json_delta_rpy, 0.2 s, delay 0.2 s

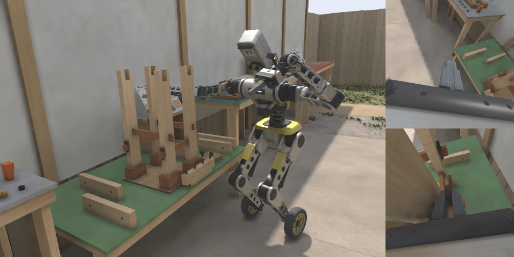R 421 -684 401, 79 21 -57, 26 -97 0, 11. L 566 323 640, 80 -29 -52, -32 -95 4, 0. Base. Camera 1524 1073 846, -62 -73 -28, -75 66 -5

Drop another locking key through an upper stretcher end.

{"right": {"position": {"x": 0.0, "y": 0.0, "z": -11.0}, "grip": 0.00}}
